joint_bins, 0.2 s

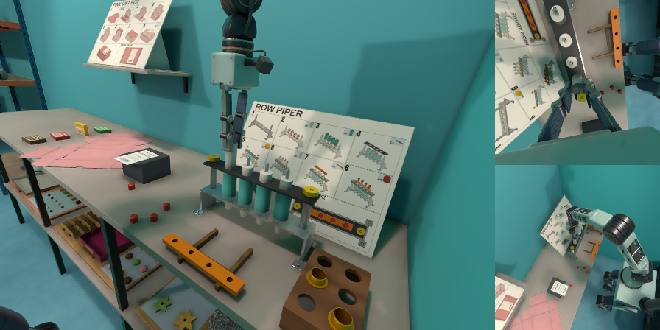R joints -6 31 -33 101 20 55 56, 496 -160 1014, 1 0 -100, -100 2 -1, 25. Torso joints 399. Base. Camera 89 -453 1165, 79 48 -39, 54 -83 8

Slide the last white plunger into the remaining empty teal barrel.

131 136 133 132 133 117 124 27 128 128 128 128
